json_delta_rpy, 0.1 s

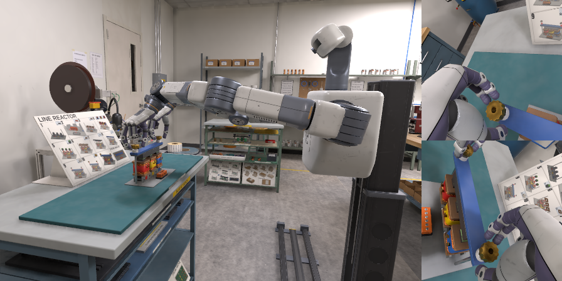R 746 -121 1029, -1 -1 -100, 62 78 -1, 38, tips 16 21 124, 24 73 125, 6 74 126, -10 40 66, -21 39 60. L 749 91 1030, -1 0 -100, -68 -73 0, 38, tips 15 -20 124, 24 -73 126, 7 -74 126, -10 -40 66, -22 -39 59. Base. Camera 277 977 1223, 20 -96 -18, -98 -21 2

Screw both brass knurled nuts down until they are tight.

{"right": {"grip": 0.33, "thumb": {"thumb_x": -0.9, "thumb_y": 3.8, "thumb_z": 0.0}, "index": {"index_x": 0.0, "index_y": -4.8, "index_z": 0.0}, "middle": {"middle_x": 0.0, "middle_y": -5.0, "middle_z": 0.0}}, "left": {"position": {"x": 0.3, "y": 0.1, "z": -0.1}, "rotation": {"roll": -0.3, "pitch": -0.4, "yaw": 0.1}, "grip": 0.31, "thumb": {"thumb_x": 0.1, "thumb_y": -4.8, "thumb_z": 0.0}, "index": {"index_x": 0.0, "index_y": 5.9, "index_z": 0.0}, "middle": {"middle_x": 0.0, "middle_y": 5.9, "middle_z": 0.0}}}
